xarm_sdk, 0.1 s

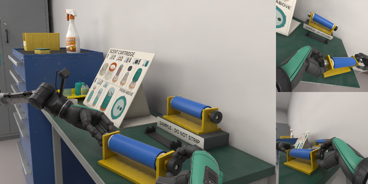R 458 -404 58, 29 88 -38, 75 4 67, 30, tips 14 23 124, 24 67 125, 6 68 125, -10 40 64, -21 39 57. L 455 -157 58, -4 -87 -50, -98 -5 17, 24, tips 15 -25 124, 22 -64 126, 4 -64 125, -12 -58 122, -27 -60 109. Base. Camera 5 -769 342, 67 72 -20, 73 -68 0
right.set_servo_cartesian([457.9, -404.1, 58.5, 119.4, -40.2, 141.9])
right.set_gripper_position(267)
right.move_thumb(14.3, 22.7, 123.8)
right.move_index(23.8, 67.3, 124.9)
right.move_middle(6.0, 68.4, 125.1)
right.move_ring(-9.8, 40.3, 63.6)
right.move_little(-21.0, 39.3, 57.1)
left.set_servo_cartesian([454.5, -157.1, 58.4, 161.3, -58.3, -71.0])
left.set_gripper_position(210)
left.move_thumb(15.3, -25.3, 124.4)
left.move_index(22.5, -64.0, 126.0)
left.move_middle(4.1, -64.0, 125.3)
left.move_ring(-12.3, -57.8, 121.8)
left.move_little(-27.2, -59.7, 109.2)
base.move(0.0, 0.0, 0.0)

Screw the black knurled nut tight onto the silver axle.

right.set_servo_cartesian([459.0, -404.5, 58.7, 130.5, -48.3, 133.8])
right.set_gripper_position(134)
right.move_thumb(17.2, 46.0, 117.3)
right.move_index(22.3, 56.8, 121.9)
right.move_middle(6.0, 55.4, 120.1)
right.move_ring(-9.8, 40.3, 60.7)
right.move_little(-20.6, 39.8, 55.2)
left.set_servo_cartesian([454.6, -157.4, 58.5, 161.4, -58.4, -71.3])
left.set_gripper_position(77)
left.move_thumb(16.3, -54.3, 114.5)
left.move_index(19.9, -42.8, 117.7)
left.move_middle(4.0, -56.5, 122.3)
left.move_ring(-12.3, -57.7, 121.8)
left.move_little(-27.3, -59.6, 109.3)
base.move(0.1, 0.0, 0.0)
